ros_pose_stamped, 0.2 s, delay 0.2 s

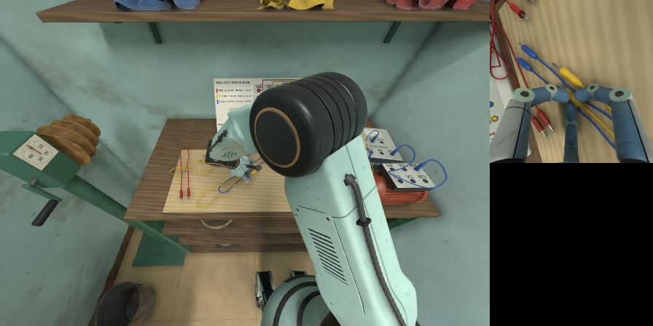R 462 192 918, 34 -39 -86, -55 66 -51, 11, tips 0 -11 133, 11 7 134, -14 8 133. Base. Camera 46 209 1521, 60 -1 -80, -1 -100 0
pose: {position: {x: 0.4617, y: 0.1916, z: 0.9182}, orientation: {x: -0.328, y: 0.906, z: -0.250, w: 0.094}}
gripper: {position: 0.0113}
thumb: {thumb_x: 0.0000, thumb_y: -0.0113, thumb_z: 0.1329}
index: {index_x: 0.0115, index_y: 0.0070, index_z: 0.1339}
middle: {middle_x: -0.0143, middle_y: 0.0077, middle_z: 0.1331}
base: {forward: 0.0000, left: 0.0000, turn_left: 0.000}

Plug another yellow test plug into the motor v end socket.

pose: {position: {x: 0.4623, y: 0.1908, z: 0.9153}, orientation: {x: -0.329, y: 0.906, z: -0.251, w: 0.093}}
gripper: {position: 0.0000}
thumb: {thumb_x: 0.0000, thumb_y: -0.0081, thumb_z: 0.1306}
index: {index_x: 0.0052, index_y: 0.0033, index_z: 0.1282}
middle: {middle_x: -0.0054, middle_y: 0.0030, middle_z: 0.1287}
base: {forward: 0.0001, left: -0.0001, turn_left: 0.000}
